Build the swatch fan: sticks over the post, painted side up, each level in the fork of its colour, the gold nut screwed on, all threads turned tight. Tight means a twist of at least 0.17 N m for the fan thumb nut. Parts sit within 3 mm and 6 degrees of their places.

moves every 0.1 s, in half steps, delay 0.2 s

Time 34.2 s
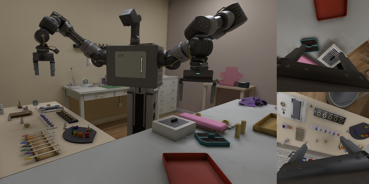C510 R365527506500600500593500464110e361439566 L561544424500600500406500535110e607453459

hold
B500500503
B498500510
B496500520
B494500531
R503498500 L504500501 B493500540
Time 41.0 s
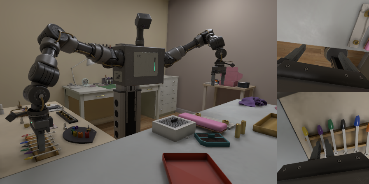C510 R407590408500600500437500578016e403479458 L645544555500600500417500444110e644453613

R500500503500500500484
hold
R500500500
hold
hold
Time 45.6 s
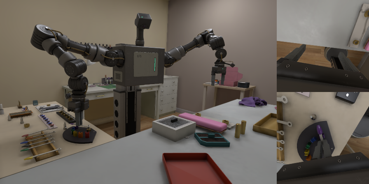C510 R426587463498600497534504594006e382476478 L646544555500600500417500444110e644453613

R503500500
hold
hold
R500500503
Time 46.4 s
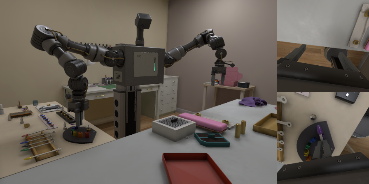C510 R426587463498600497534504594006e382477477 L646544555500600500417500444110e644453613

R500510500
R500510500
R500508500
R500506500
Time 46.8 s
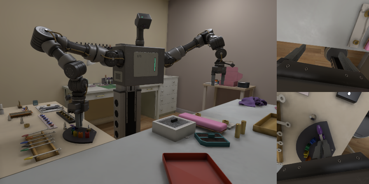C510 R426589463498600497534503594006e382479477 L646544555500600500417500444110e644453613

hold
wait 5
R500502500500502500510
R500502500500502500504
hold
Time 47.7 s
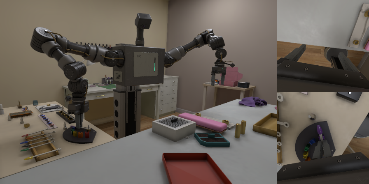C510 R426590463499600497534504594006e382480477 L646544555500600500417500444110e644453613

hold
hold
hold
hold
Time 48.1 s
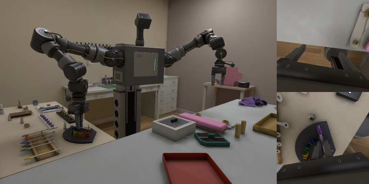C510 R426590463499600497535504594010e382480477 L645544555500600500417500444110e644453613

hold
R499488499
R497472497500496500518
R488456489500488500500
R474448478501478501500
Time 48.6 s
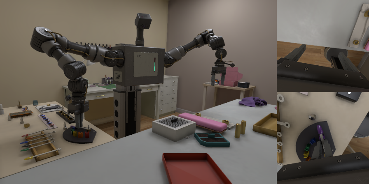C510 R426588463499600497535504594010e382479477 L645544555500600500417500444110e644453613

R454458459501464501500
R438476441503448500500
R426490430503438500500
R421498427503436500500
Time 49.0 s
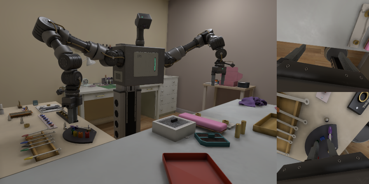C510 R419579456499600497514503599028e383467482 L646544555500600500417500444110e644453613

R422500428501436501500
R426500432501438501500
R435500441501446501500
R446504449500454500500
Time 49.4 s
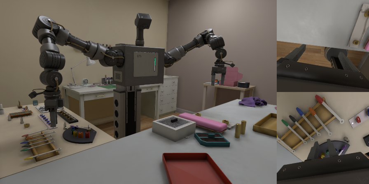C510 R402578441500600499468501595028e383465483 L645544555500600500417500444110e644453613

R458508460500462500500
R468510470500472500500e511510480
R481512482499484501500
R491512492499492501500
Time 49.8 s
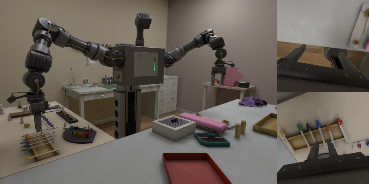C510 R392579430500600500439500579028e385468479 L645544555500600500417500444110e644453613

R497508497
hold
hold
R501500501
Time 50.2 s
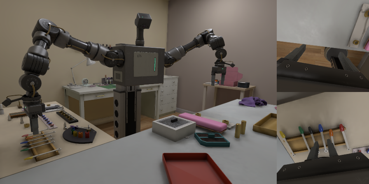C510 R390582428500600500435500576028e386470476 L646544555500600500417500444110e644453613

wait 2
R500500500
hold
R500502500500500500488
R500510500
R501520501
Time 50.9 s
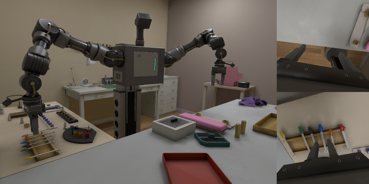C510 R390582428500600500435500576028e386470476 L645544555500600500417500444110e644453613

R500530503
R499534501500502500500
R500530500
R500520500
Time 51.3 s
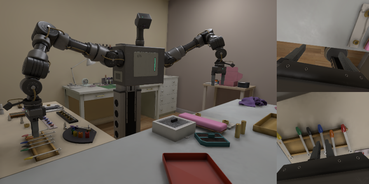C510 R390587429500600500435500576016e385473476 L646544555500600500417500444110e644453613

hold
R501502501
R500500500500500500484
R500500500
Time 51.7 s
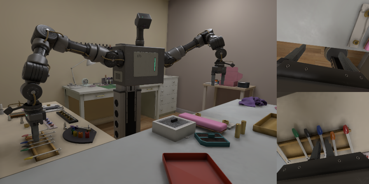C510 R390590429500600500436500577016e384478475 L645544555500600500417500444110e644453613

hold
hold
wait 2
R501486501
R504470504500502500500
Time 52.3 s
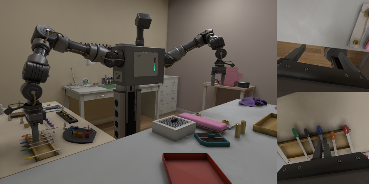C510 R390590429500600500436500577006e384478475 L646544555500600500417500444110e644453613

R519452515500510500500
R536444529500518500500
R562456551500532500500
R582476567501542499500
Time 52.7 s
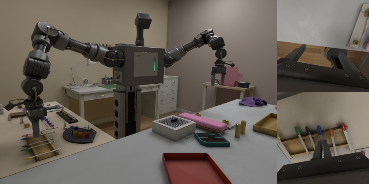C510 R391585430500600500438500578006e385472476 L645544555500600500417500444110e644453613

R591492573501546499500
R591500570503548500500
R581504563503542500500e503506491
R569506555500536500500
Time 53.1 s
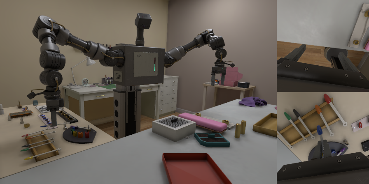C510 R407578443500600499463500593006e384465482 L646544555500600500417500444110e644453613

R553510543500528500500
R537514530501520499500
R520520517501510499500
R507520504
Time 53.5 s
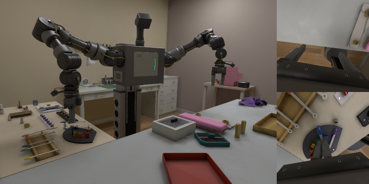C510 R422579455499600500489500599006e384468479 L646544555500600500417500444110e644453613

R500512500500502500500
R500504500
hold
hold
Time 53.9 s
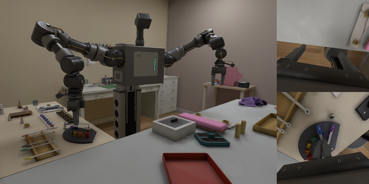C510 R425583457500600501494499600006e384472478 L645544555500600500417500444110e644453613

hold
hold
R500502500497498500500
R501504501493498499500
R501504501494500500500
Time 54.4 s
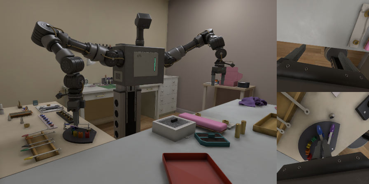C510 R425583457500600500494500600006e384473477 L645544555500600500417500444110e644453613

R500504500
R500508500
R500510500
R500508500
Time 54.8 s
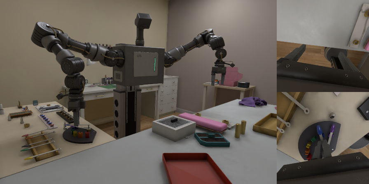C510 R425584458500600497493503600006e383473478 L646544555500600500417500444110e644453613

R500508500
R499506499
R499504499
hold
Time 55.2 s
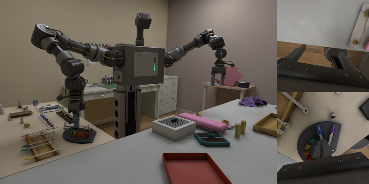C510 R425586458500600497493503600006e383475477 L646544555500600500417500444110e644453613

R501502499
R503502500
hold
R500500503
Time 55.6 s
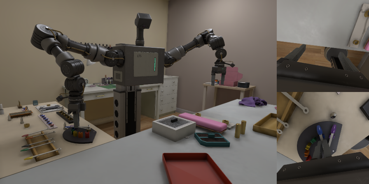C510 R425587457500600497493503600006e383476477 L646544555500600500417500444110e644453613

hold
R500500500
hold
R499506499
R500510500
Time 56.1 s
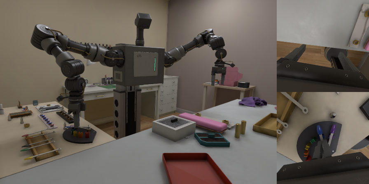C510 R425587458500600497494503600006e383476477 L646544555500600500417500444110e644453613

R500510500
R500508500
R500506500
hold
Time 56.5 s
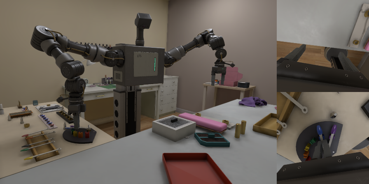C510 R425588457500600497493503600006e383478477 L645544555500600500417500444110e644453613

hold
hold
R500500500500500500510
R500500500500500500504
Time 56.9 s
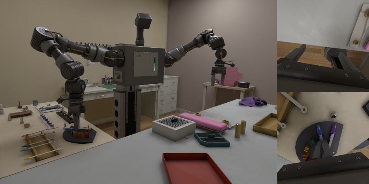C510 R425589457500600497493503600006e382479476 L646544555500600500417500444110e644453613

hold
hold
hold
hold
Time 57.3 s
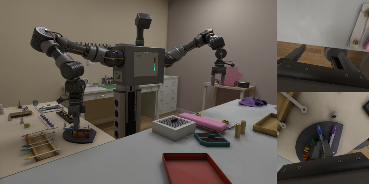C510 R425589457500600497493503600010e382479476 L646544555500600500417500444110e644453613

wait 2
R500486500
R496470496500498500518
R487456479500490500500
R475452457500480500500
R456462427501470501500
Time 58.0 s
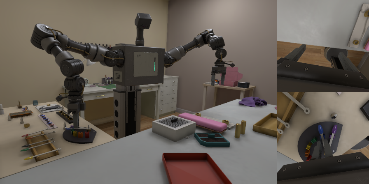C510 R424585457500600497492503600015e383475477 L645544555500600500417500444110e644453613

R444480405501460501500
R438494394503454500500e515508478
R438500394503456500500e522516466
R443500404501460501500e526516461
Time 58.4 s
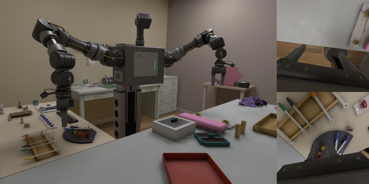C510 R415578440500600498467502595028e384469479 L646544555500600500417500444110e644453613

R450502416501462501500
R460506432500470500500
R469510448499478501500
R482514469499486501500
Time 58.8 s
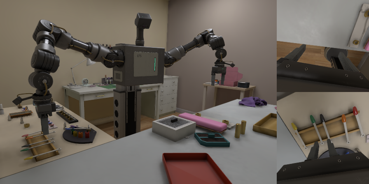C510 R403579420500600501442500581028e390472471 L646544555500600500417500444110e644453613

R491514486
R498508496
R500504500
hold
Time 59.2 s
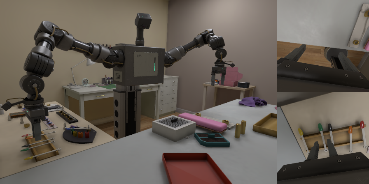C510 R400581414500600500435500576028e394475466 L645544555500600500417500444110e644453613

R500500500500498500500
hold
R499500501500500500500
hold
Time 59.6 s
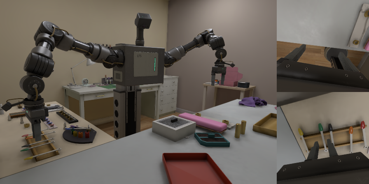C510 R400582414500600500434500575028e395475465 L645544555500600500417500444110e644453613

hold
R500510500500500500488
R499520501
R499530501500502500500
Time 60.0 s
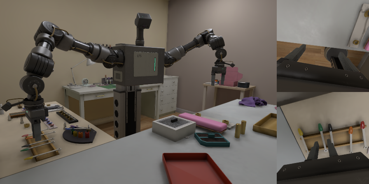C510 R400582414500600500435500576028e394475465 L645544555500600500417500444110e644453613

R499534499
R499530501
R500520500
R500508500
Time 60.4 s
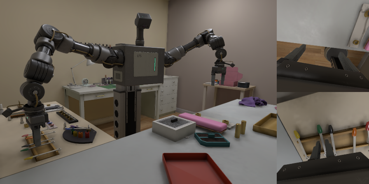C510 R400588414500600500435500576016e395479464 L645544555500600500417500444110e644453613

hold
hold
R500500500500500500484
hold
hold
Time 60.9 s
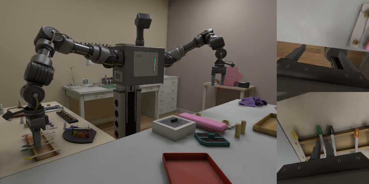C510 R400590414500600500435500576016e395481463 L646544555500600500417500444110e644453613

hold
hold
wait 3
R501488501
R503472506
